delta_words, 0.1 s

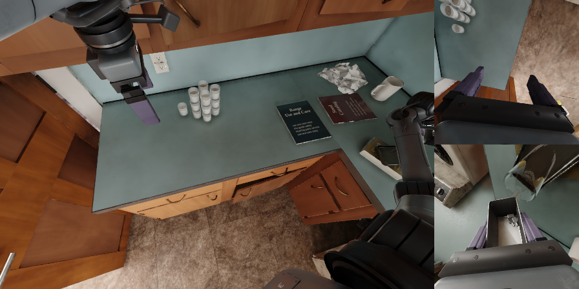R 860 530 343, 79 59 -19, -34 67 66, 59. L -147 256 250, 2 100 4, 30 3 -95, 94. Base. Camera 729, 0 87 48, 100 0 0

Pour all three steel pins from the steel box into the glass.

R left 5 up 3 near 4 tipaway 4 cw 4 tipright 6 close 10 L right 0 B500500500
